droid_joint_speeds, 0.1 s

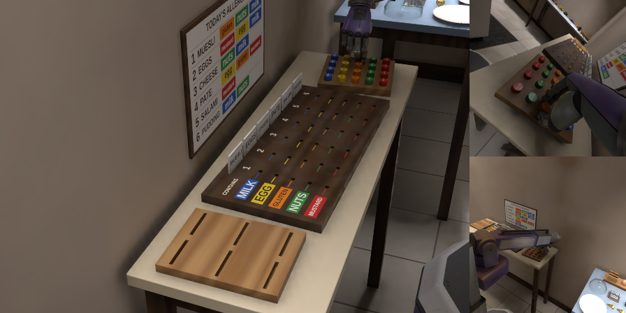R joints 21 77 120 32 -96 -120, 567 -101 35, -1 0 -100, -12 99 0, 23, tips 15 29 122, 24 66 123, 7 66 122, -8 31 78, -18 32 70. Torso joints 687. Base. Camera 277 1533 742, 32 -78 -54, -93 -37 -2

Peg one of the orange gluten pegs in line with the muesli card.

[0.00, 0.00, 0.000, 0.00, 0.00, 0.00, 0.83, 0.000, 0.000, 0.000, 0.000, -0.011, 0.000, 0.000, -0.008, 0.010, 0.000, 0.000, 0.000, 0.000, 0.000, 0.000, 0.000, 0.000, 0.000, 0.00]
